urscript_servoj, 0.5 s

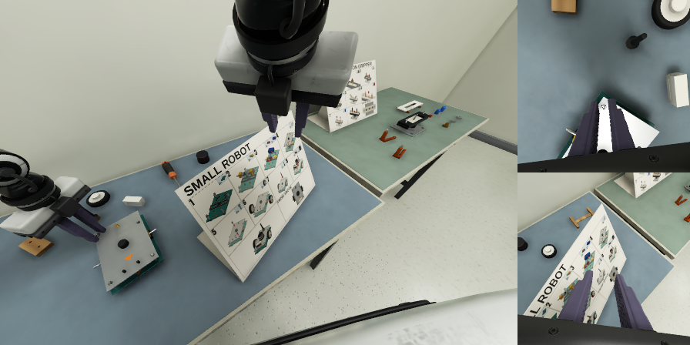R joints 136 24 -98 115 -78 99 116, 416 -122 1203, 50 -29 -82, -51 -86 0, 36. L joints 89 68 -99 99 -92 80 103, 449 385 910, 0 0 -100, 95 -32 0, 16. Torso joints 401. Base. Camera 149 -16 1372, 68 -14 -72, -20 -98 0
servoj([2.3795, 0.4110, -1.7087, 2.0133, -1.3624, 1.7308, 2.0219]) # right
rq_move(183) # right
servoj([1.5577, 1.1836, -1.7326, 1.7271, -1.6084, 1.3973, 1.7958]) # left
rq_move(223) # left
set_torso([0.401])
set_base([0.000, 0.000, 0.0000])

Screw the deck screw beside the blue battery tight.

rq_move(255) # left
set_base([0.000, 0.000, 0.0002])
